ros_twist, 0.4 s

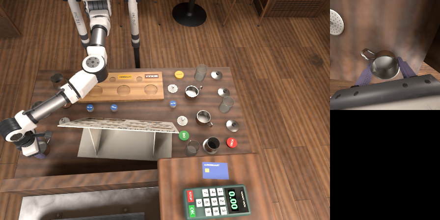R 850 -260 25, 1 -1 -100, 93 37 1, 66. Base. Camera 1150 193 973, -44 10 -89, 8 99 7

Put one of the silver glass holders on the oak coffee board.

twist: {linear: {x: -0.085, y: 0.064, z: 0.099}, angular: {x: -0.01, y: 0.02, z: 0.58}}
gripper: {position: 0.063}
cmd_vel: {linear: {x: 0.000, y: 0.000}, angular: {z: 0.000}}
